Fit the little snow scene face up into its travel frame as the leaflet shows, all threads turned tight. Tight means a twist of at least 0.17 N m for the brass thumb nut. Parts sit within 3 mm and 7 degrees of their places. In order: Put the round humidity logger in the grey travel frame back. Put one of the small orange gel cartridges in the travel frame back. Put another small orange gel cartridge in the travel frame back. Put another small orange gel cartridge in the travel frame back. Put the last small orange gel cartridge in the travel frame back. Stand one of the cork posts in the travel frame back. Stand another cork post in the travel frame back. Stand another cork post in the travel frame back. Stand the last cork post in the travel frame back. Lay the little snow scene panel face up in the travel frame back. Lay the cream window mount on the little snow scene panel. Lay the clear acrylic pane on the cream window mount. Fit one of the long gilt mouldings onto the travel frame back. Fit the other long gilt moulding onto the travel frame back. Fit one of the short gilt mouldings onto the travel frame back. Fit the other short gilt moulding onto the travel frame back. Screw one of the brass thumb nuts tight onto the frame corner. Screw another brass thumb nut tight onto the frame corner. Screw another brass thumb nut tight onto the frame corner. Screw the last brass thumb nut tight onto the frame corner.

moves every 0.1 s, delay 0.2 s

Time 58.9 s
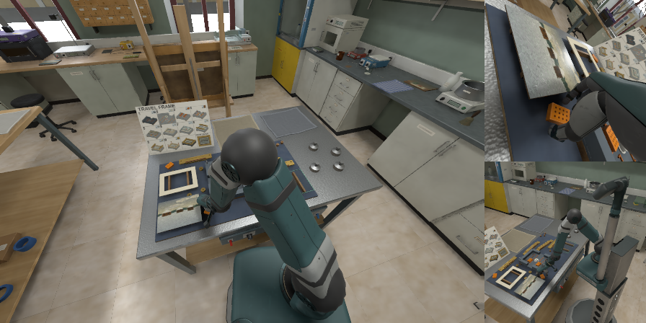C549 R460686338504600506421500561030t515515624i515578626m507544574e504550300 E501549

hold
Rt500505500i500494500
Rt500504500i500494500
Rt500504500i500494500
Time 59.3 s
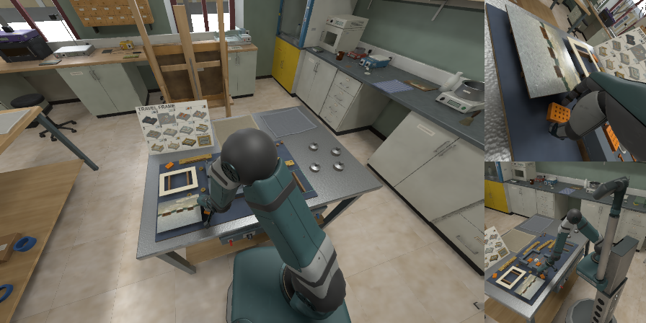C549 R460686338504600506421500561023t515520624i515572626m507544574e504550301 E501549

Rt500504500i500494500
Rt500504500i500494500
Rt500503500i500496499
Rt500507498i501492497m500500497
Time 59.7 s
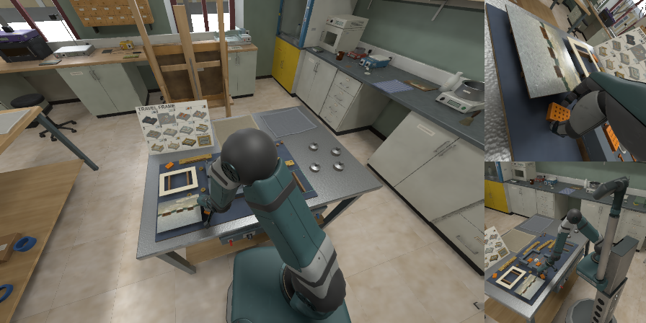C549 R459686338504600506421499561018t515523625i515567626m507544574e504550301 E501549

Rt500508498
Rt500510498i501491498m500500497
Rm500500497
Rm500500497
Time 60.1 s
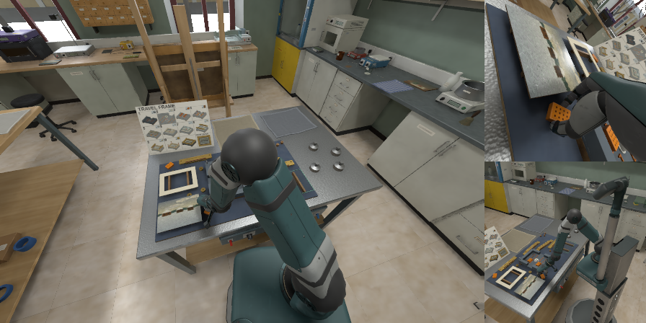C549 R460686338504600506421500561017t515523624i515566625m507544571e504550301 E501549

Rm500500497
hold
R500498500m500500497
R500492500
R500483500m500500497
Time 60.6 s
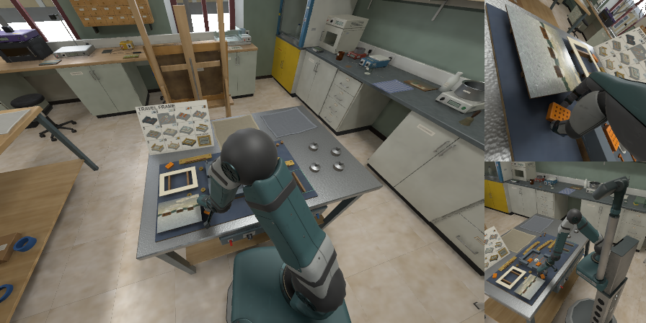C549 R460686338504600506421500561016t515524624i515566626m507544567e504550300 E501549

R499468500
R495456501
R480460505499498500500m500501499
R463471510499496499500
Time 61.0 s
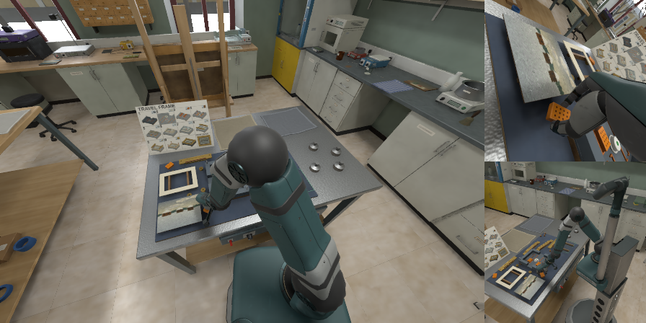C549 R459676338504600506421499561016t515524624i515566626m507544564e512542293 E501549

R452482513500495499500
R449487513500495500500
R449488513500495501500
R451489512500496501500
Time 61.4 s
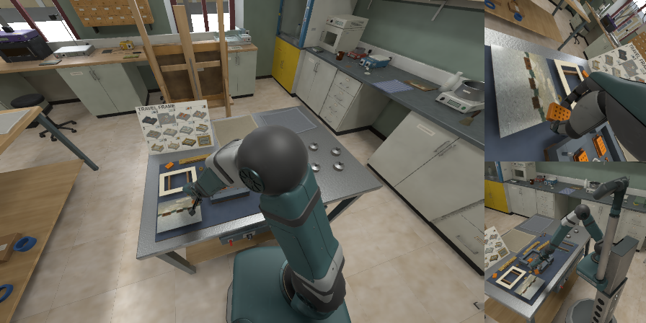C549 R443664343504600505417501556017t515524624i515566626m507545563e509543292 E501549

R469494507
R489498501
hold
hold
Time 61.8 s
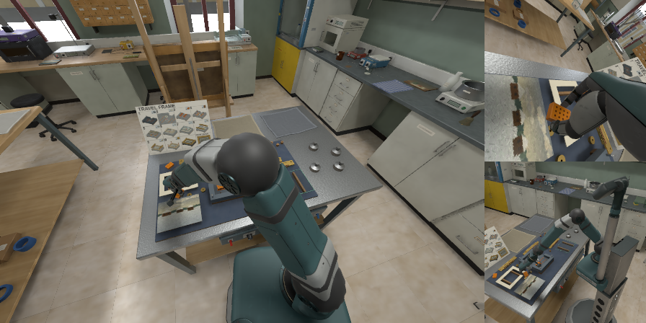C549 R427661347504600505415501553017t515524624i515566626m507545563e503547294 E501549

hold
B500500496
B500500489
B500500480
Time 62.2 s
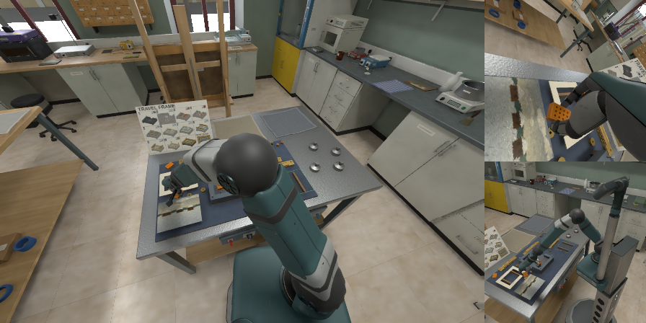C549 R427661347503600505415500553017t515524624i515566626m507545563e503547294 E501549

R501500501 B500500471
B500500463
B500500456
B500500450
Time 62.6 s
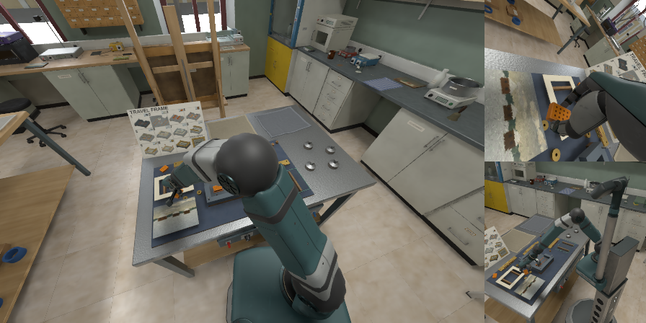C549 R427661347503600505415500553017t515524624i515566626m507545563e504547295 E501549

R500500501 B500500444
B500500438
B500500432
R501500500 B500500427
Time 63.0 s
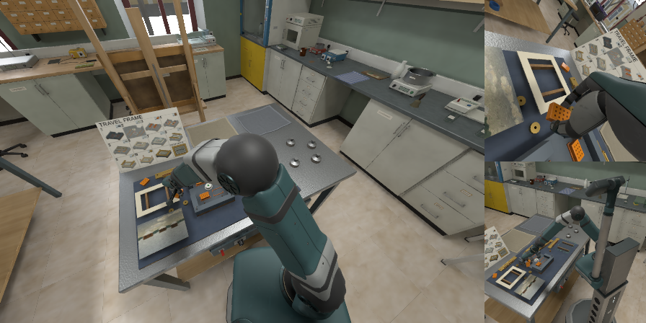C549 R427661347503600505415500553017t515524624i515566626m507545563e504547295 E501549

B500500424
B500500421
R501499501 B500500419
B500500416
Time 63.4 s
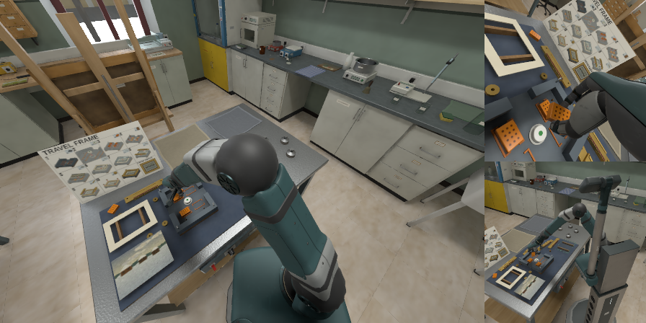C549 R427661347503600505415500553017t515524624i515566626m507545563e503547294 E501549

B500500415
B500500415
B500500417
B500500418
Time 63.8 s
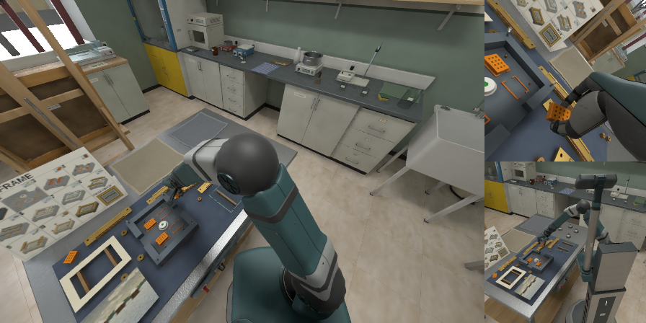C549 R427661347503600505415500553017t515524624i515566626m507545563e505547295 E501549

B500500421
B500500425
B500500428
R500500500 B500500433
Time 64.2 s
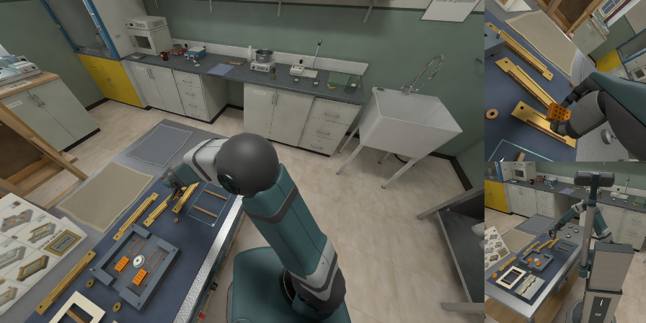C549 R427661347503600505415500553017t515524624i515566626m507545563e503547294 E501549

B500500439
B500500445
B500500451
R500500499 B500500458
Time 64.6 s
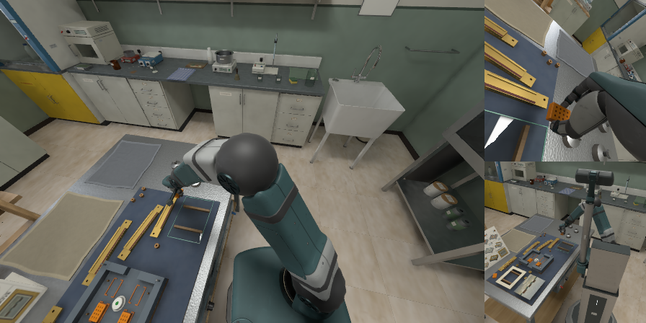C549 R427661347503600505415500553017t515524624i515566626m507545563e503547294 E501549

B500500466
B500500474
B500500481
B500500490
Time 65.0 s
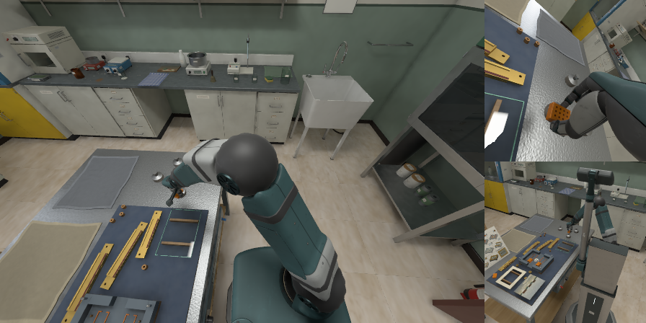C549 R427661347503600505415500553017t515524624i515566626m507545563e503547294 E501549

R500499499 B499500497
B493500500
R500500500 B485500501
B477500501
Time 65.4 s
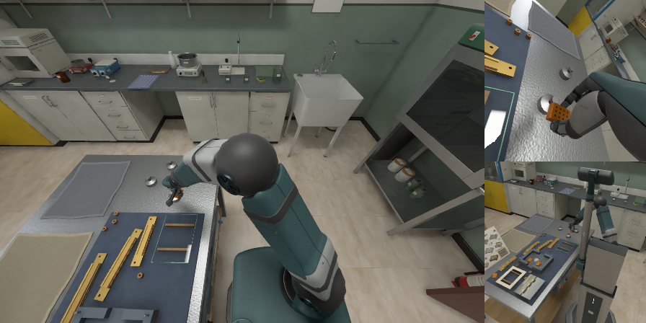C549 R427661346503600505415500553017t515524624i515566626m507545563e503547293 E501549

Rt499508499i502490498 B469500501
B461500500
B454500500
B448500500
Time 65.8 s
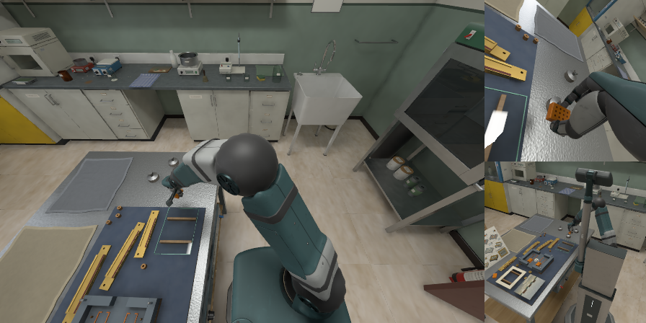C549 R427661347503600505415500553017t514523625i516565626m507545563e503547293 E501549

B443500500
B438500500
B434500500
Rt501510498i501492498 B432500500
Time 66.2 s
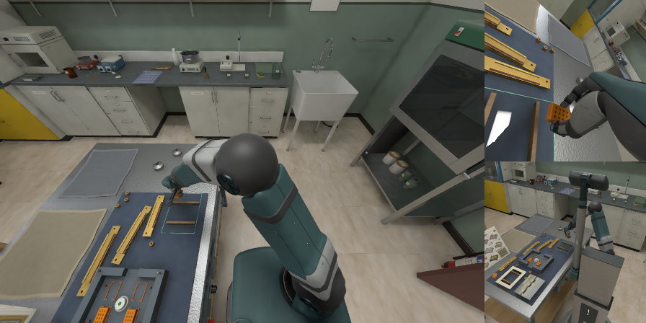C549 R427661347503600505415500553017t514523625i516565626m507545563e503547290 E501549

B429500500
B428500500
B428500500
B429500500
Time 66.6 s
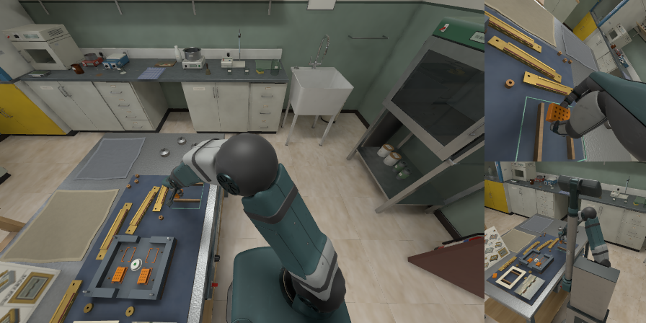C549 R427661347503600505415500553017t515523625i516565626m507545563e503547290 E501549

B432500500
B434500500
B438500500
B443500500
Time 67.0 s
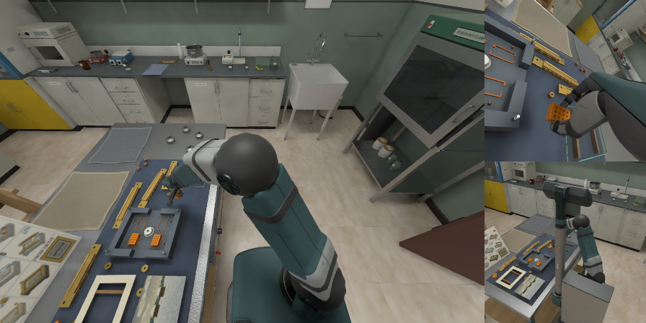C549 R427661347503600505415500553017t515523625i516565626m507545563e503547290 E501549

B448500500
B454500500
B462500500
B469500500
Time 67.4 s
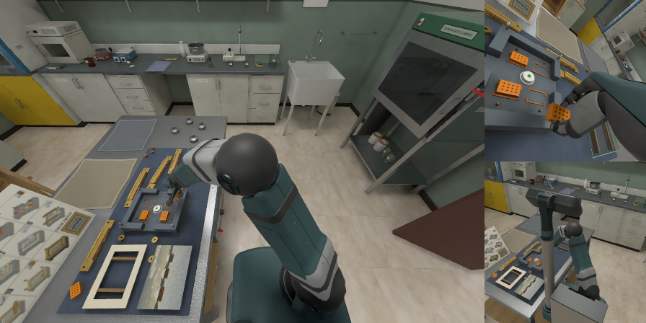C549 R427661347503600505415500553017t515523625i516565626m507545563e503547292 E501549

B477500500
B485500500
B493500500
hold
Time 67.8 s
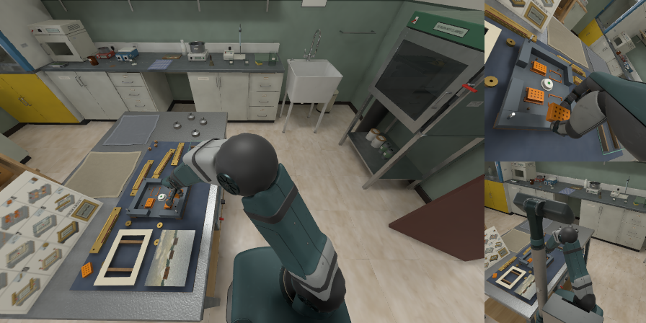C549 R427661347503600505415500553017t515523625i516565626m507545563e503547294 E501549

hold
hold
hold
Rt502509498 E505501
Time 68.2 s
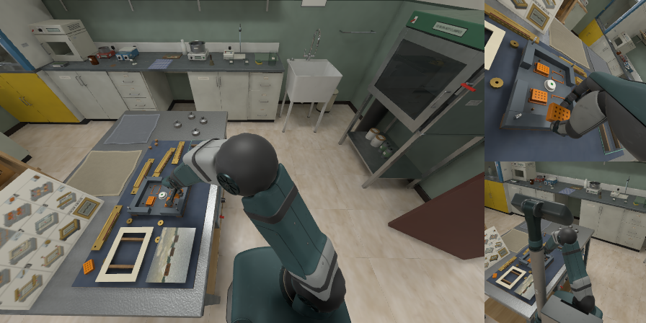C549 R427661347503600505415500553017t515523625i516565626m507545563e503547294 E501549

E526504
E559508
E592513
E614516
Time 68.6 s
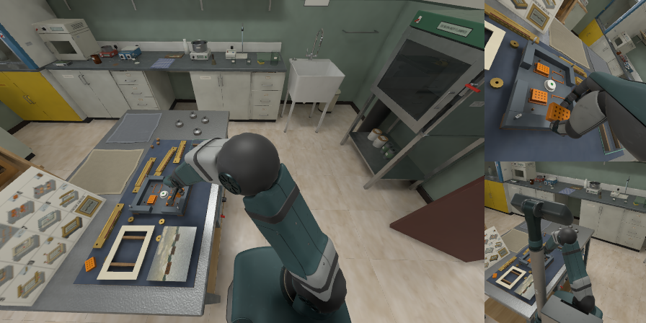C550 R433661351504600505418500557017t516523624i516565626m507545563e506547294 E504550

E618517
E602515
E569510
hold
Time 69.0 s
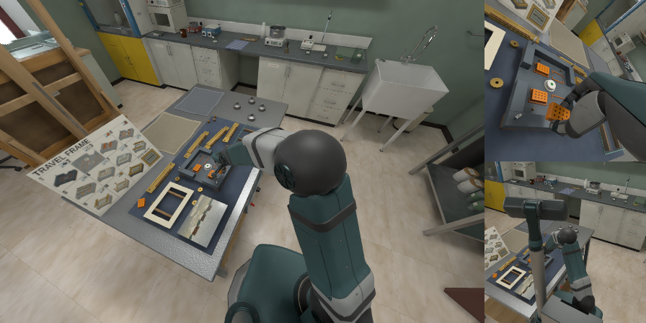C554 R500660370506600503457500590017t516523624i516565626m507545563e535546285 E534554

hold
hold
hold
hold
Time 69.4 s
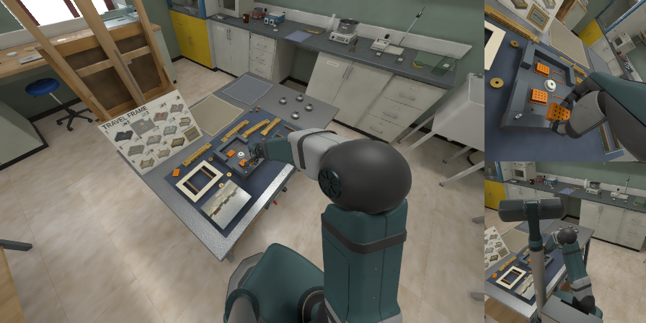C555 R517659370506600502469500595017t516523624i516565626m507545563e541546280 E541555

hold
R494493512501498499500
R486489526501495498500
R480499536501493497500
R477513542502492496500
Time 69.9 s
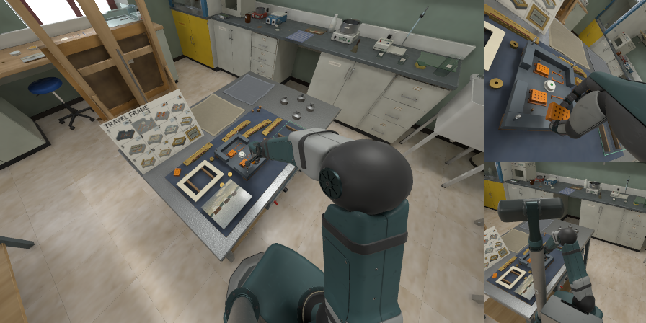C555 R515657373507600503467500594017t516523624i516565626m507545563e540548282 E541555

R476519544503492496500t499509498
R476520544503492496500
R476520544503492496500
R477522542503493496500
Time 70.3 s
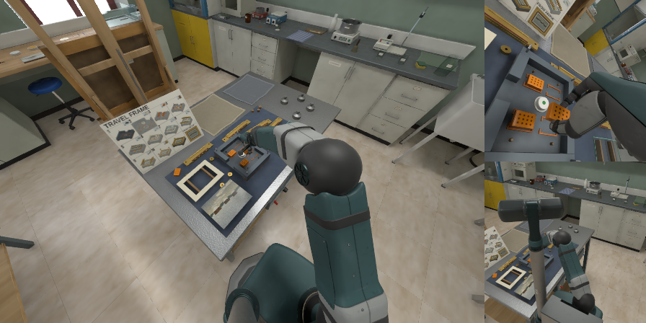C555 R506662391512599506456500590017t516523624i516565626m507545563e535562295 E541555

R482527531503495498500
R489529518502497499500
R495519507
R499507502501499500500
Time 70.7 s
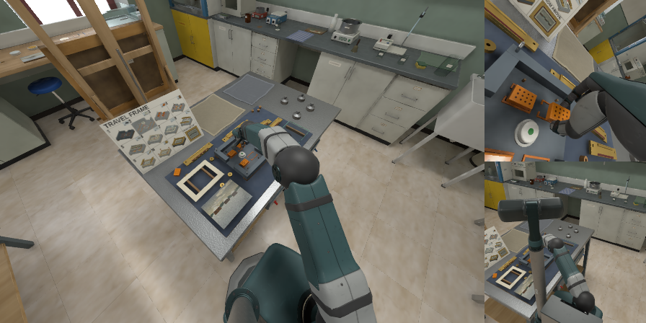C555 R498673406516598510448500586017t515523624i516565626m507545563e530581304 E541555

hold
hold
R500502500502500501500
R501505500503500501500
